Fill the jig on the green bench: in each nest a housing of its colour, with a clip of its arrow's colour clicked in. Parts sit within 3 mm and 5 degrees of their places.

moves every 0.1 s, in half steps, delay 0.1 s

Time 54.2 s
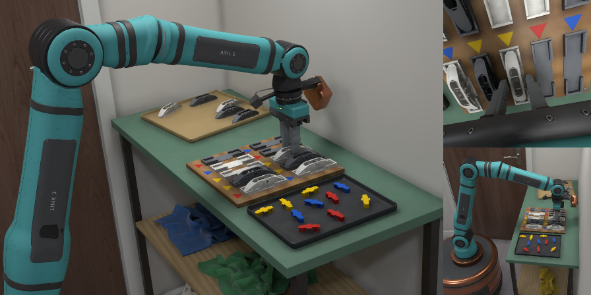C524 R525681652500600500453500588031

R463462570500498500500
R452470592
R443480613500496500500
R434488629
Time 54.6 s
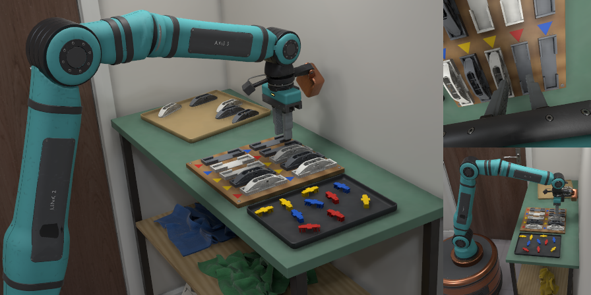C524 R521674661500600500452500588031

R429494644502496500500
R423498652502496500500
R421498658502496500500
R420498660502496500500
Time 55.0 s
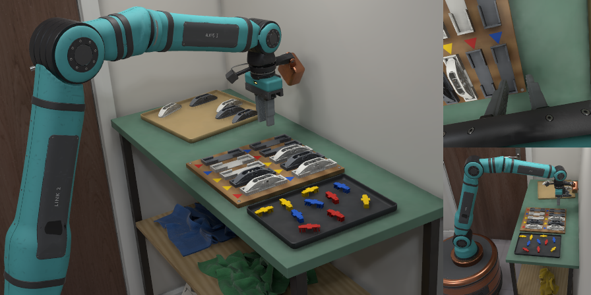C524 R511673683500600500450500587031

R420498660
R421500654502496502500
R425508646500496502500
R430516635
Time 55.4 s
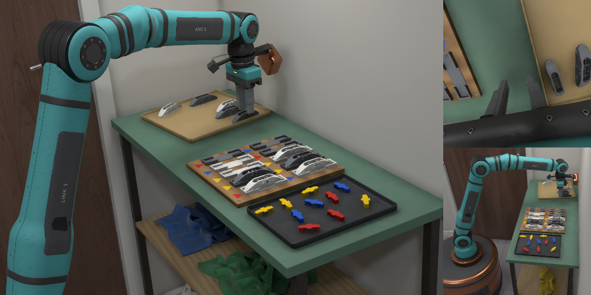C524 R498673708500600500449500586031

R440524619502496500500
R447526603
R460524578502498500500
R471518555
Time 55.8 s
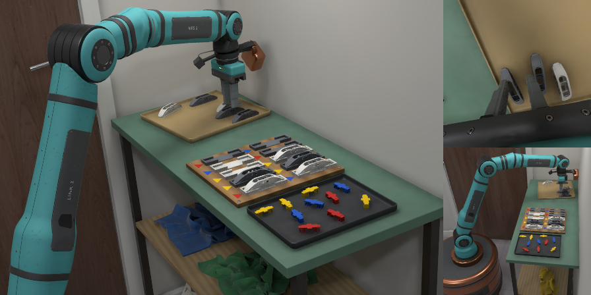C524 R488677728500600500447500585031

R482510533
hold
hold
hold
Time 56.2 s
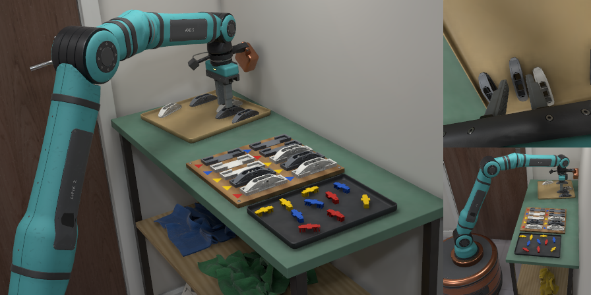C524 R484680736500600500446500584031

hold
R500506498500498500500
R500514496
R500524496
R500528498
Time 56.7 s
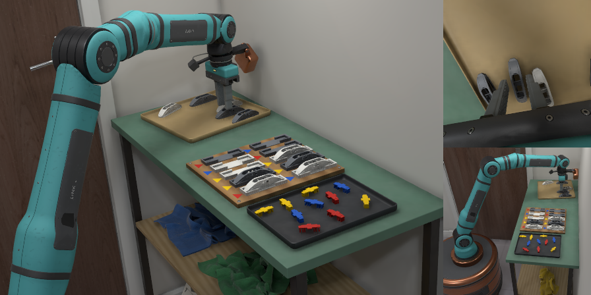C524 R484681736500600500446500584031

R500520498
hold
hold
R498498498500500500469
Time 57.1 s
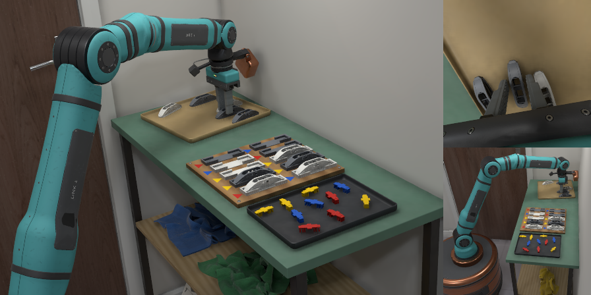C524 R484685736500600500446500584031

hold
hold
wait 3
R500472498
R500448496
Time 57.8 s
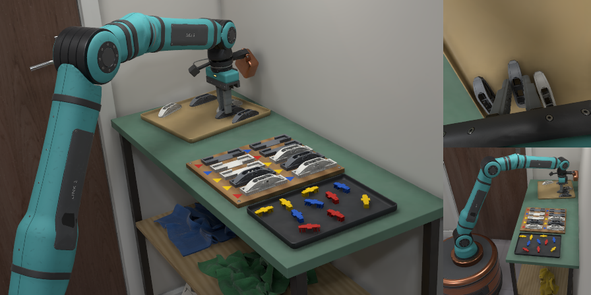C524 R484685736500600500446500584020

R505430486
R511428471502502500500
R520438449
R529452429
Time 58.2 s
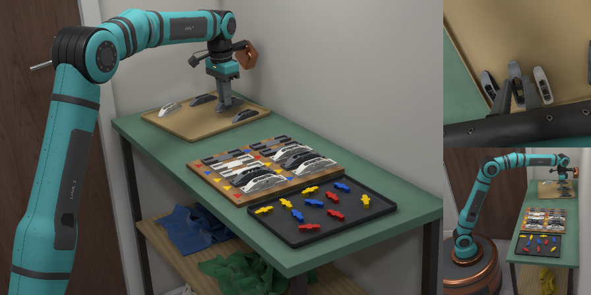C524 R485677735500600500446500584020

R538468406500504500500
R545482388
R554490371
R557496359500504500500
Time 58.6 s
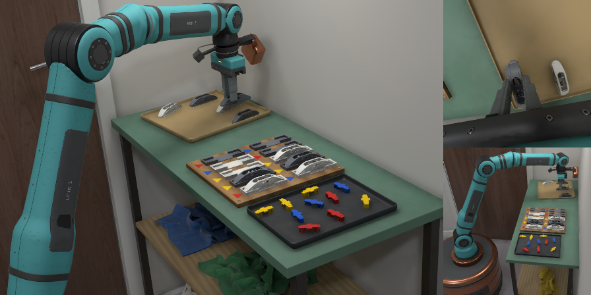C524 R490671722500600500447500585020

R561498351
R563498345500504500500
R563498345498504498500
R563500347498504498500
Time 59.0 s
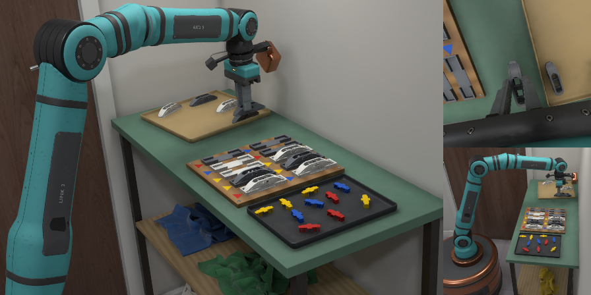C524 R500671700499600501449499586020

R559506355498504498500
R556514365500504500500
R548522380500504500500
R541526396
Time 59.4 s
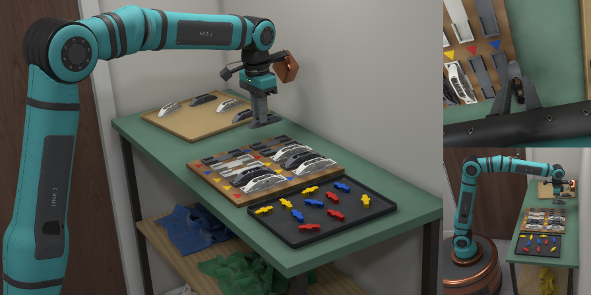C524 R509672677500600500451500587020

R530522418
R523518441498502500500
R514510465
hold
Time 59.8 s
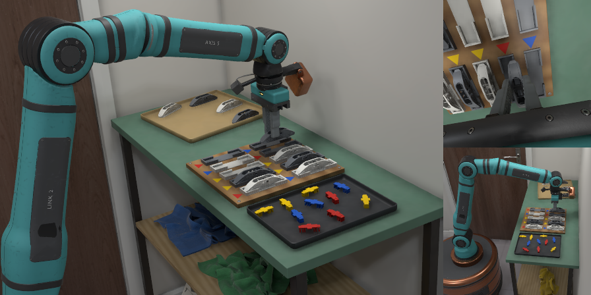C524 R515676663500600501452499588020

hold
hold
hold
R498508498
R498520498
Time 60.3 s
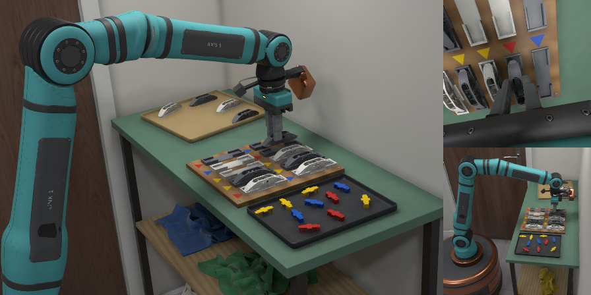C524 R516677661499600500453500588020

R498528498
R498526498
R498520498500498498500
R500512498502498498511
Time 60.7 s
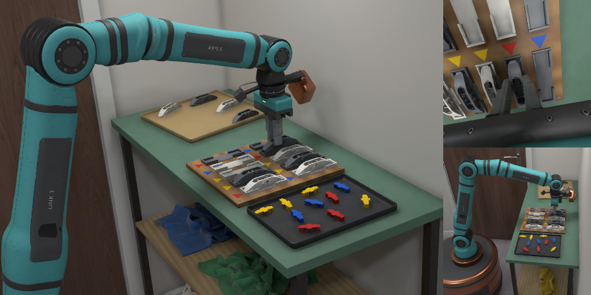C524 R516680661499600500453500588020

R500506498
hold
R498498498500500500500
hold
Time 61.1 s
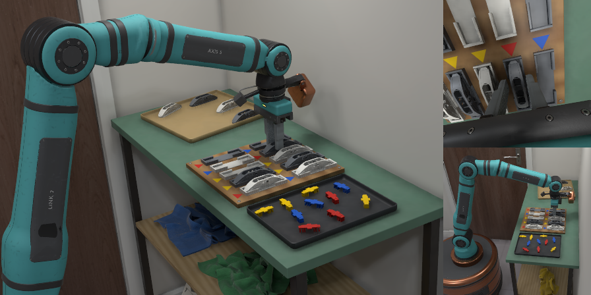C524 R516682661500600500452500588031

hold
hold
R498482502
R496466508
R489454527502498496500
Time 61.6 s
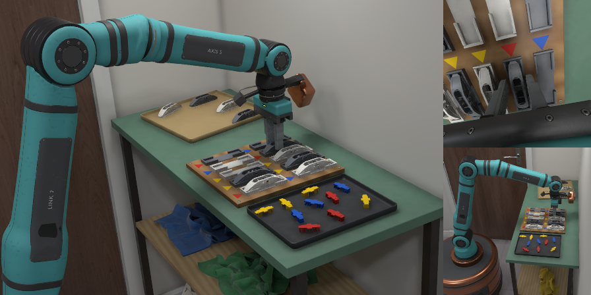C524 R516682661500600500452500588031

R482454547504494494500
R471462573506492492500
R465470598506490492500
R458480618506490492500
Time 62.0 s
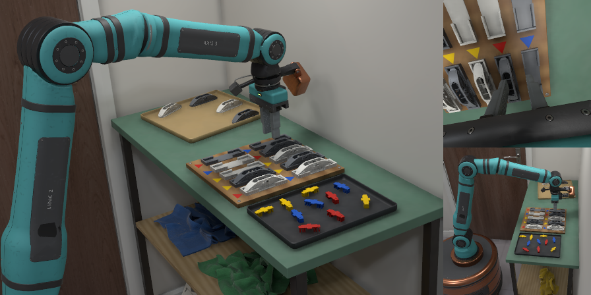C524 R514675667503600501450500587031

R450488635508490490500
R445492649508490490500
R439494657509490488500
R438496665509488488500
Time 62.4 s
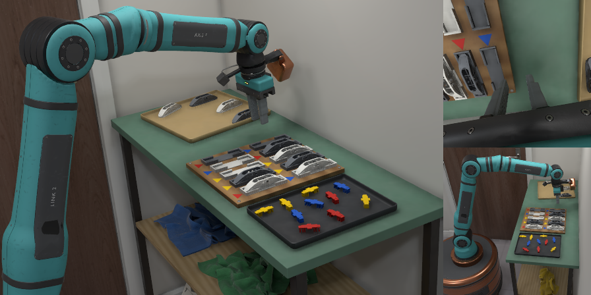C524 R507673687508600505445500584031

R436498667510488490500
R438498665510488490500
R440500661510488490500
R441506653510488490500
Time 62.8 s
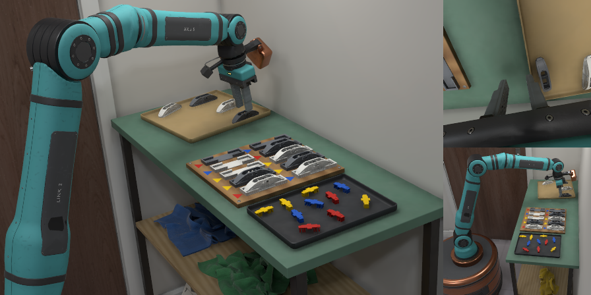C524 R498673713513599509440501580031

R445514643510490492500
R452520626510490492500
R459524608508492494500
R468522582508492494500
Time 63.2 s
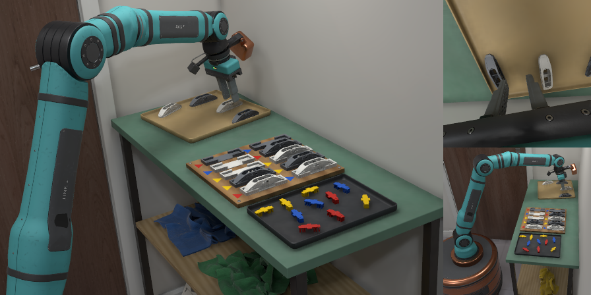C524 R489675736518597514436501577031

R477516559
R486510533
hold
hold
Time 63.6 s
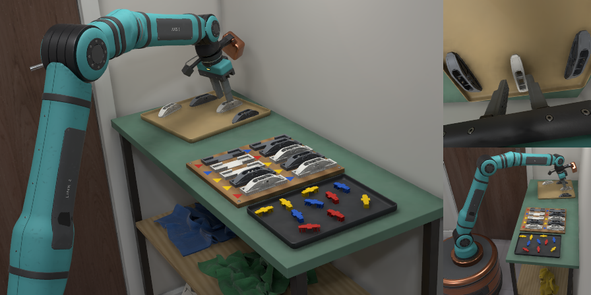C524 R485679748520596518433500574031

hold
R500496498
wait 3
R500496496
hold
hold
R500504498
R500512498
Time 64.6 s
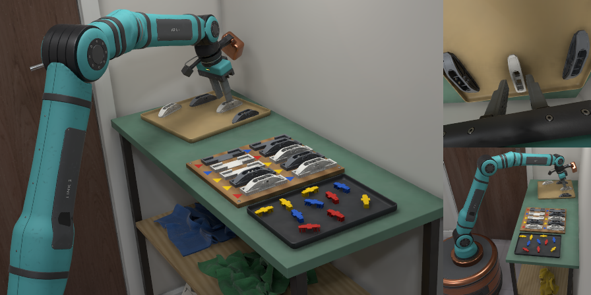C524 R484679748520596518433500574031

R500524498500498498500
R500528496
R500522496
hold
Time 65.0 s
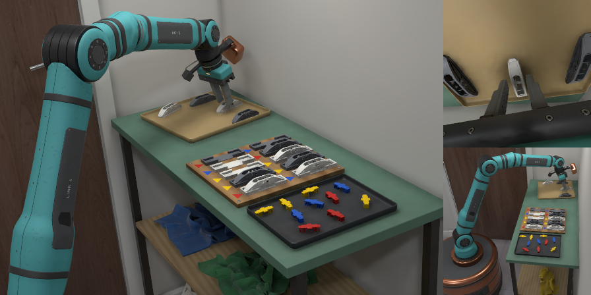C524 R485683748521596518433500574031

hold
R500498498502500500469
hold
hold
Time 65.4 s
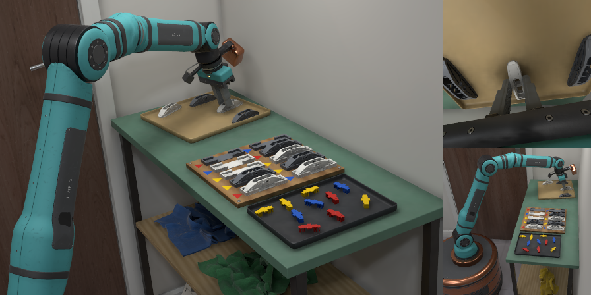C524 R485684748521596518432500574020

hold
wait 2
R498472498
R500448496
R499428488500502500500
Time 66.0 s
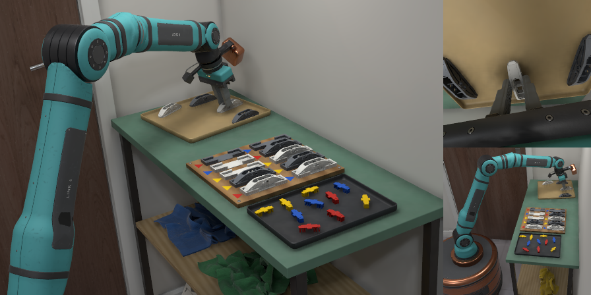C524 R485683748521596519432500574020

R501426474
R502440454500504500500
R503454434500506500500
R504470412500506500500
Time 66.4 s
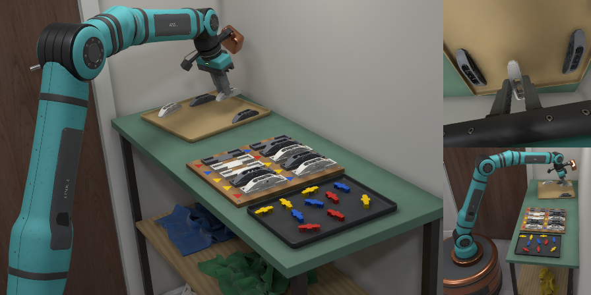C524 R485672744521596518433500575020

R503482392500508500500
R504490374500508500500
R507494359500510500500
R507496346500510500500
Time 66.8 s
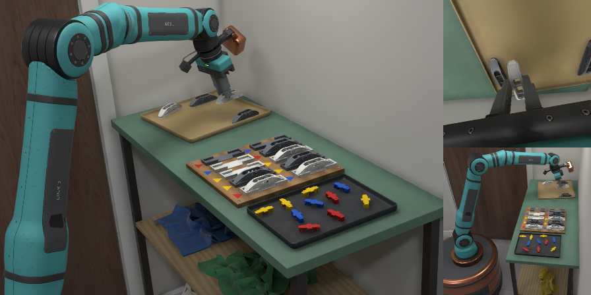C524 R486670728521596518437500577020

R508496337498510500500
R508496327498508500500
R508496323498508500500
R508498321500510500500
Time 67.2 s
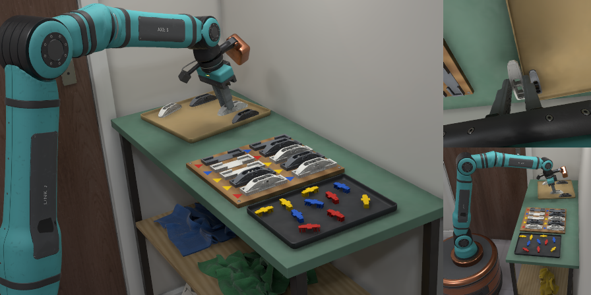C524 R487670703522596517440500580020

R507498319500510500500
R508498321500510500500
R508498325498510500500
R508498333498510500500
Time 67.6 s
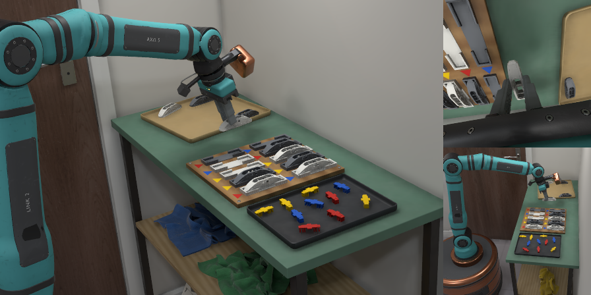C524 R489670675523596516445499583020

R506500342498510500500
R507508353498508500500
R506514368498508500500
R506522384498508500500
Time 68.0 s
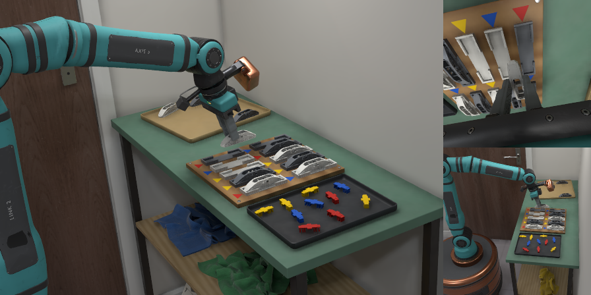C524 R490671651523596515449499586020

R505526402
R502524424500506498500
R501518446
R498510468
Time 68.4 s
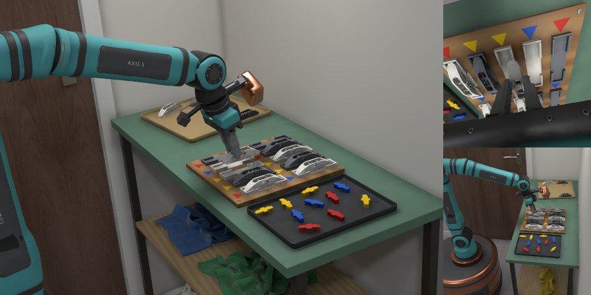C524 R491675636524596514452500588020

R499504484
hold
hold
hold
hold
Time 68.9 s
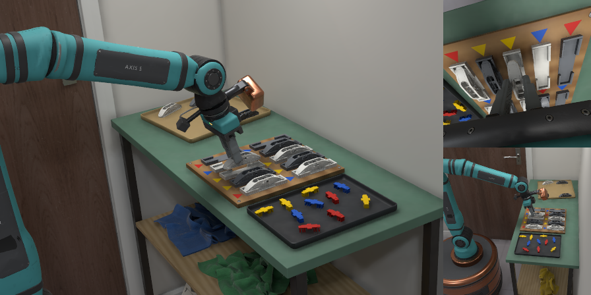C524 R491676633525596513453500588020

hold
R498498500
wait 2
R498510500500502502500
R498520500
R498528500
R498528500
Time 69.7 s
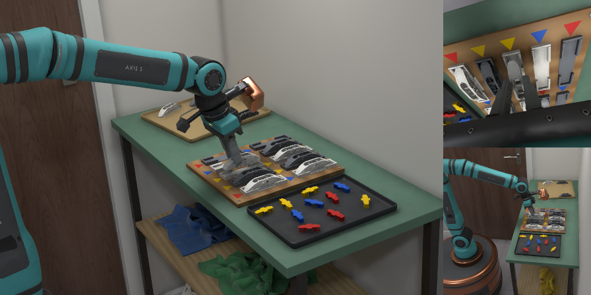C524 R491677633524596513453500588020

R498520500
R498514500500500500511
hold
hold
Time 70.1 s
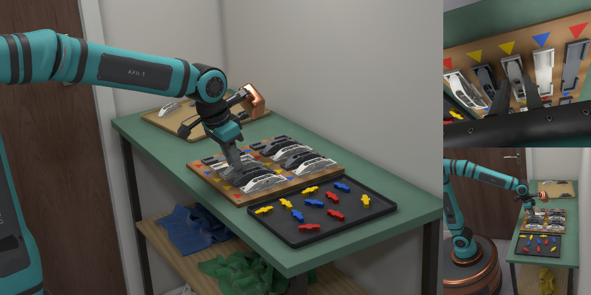C524 R491681633524596513453500588031

hold
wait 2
R498482500
R498466504
R495454518500500502500
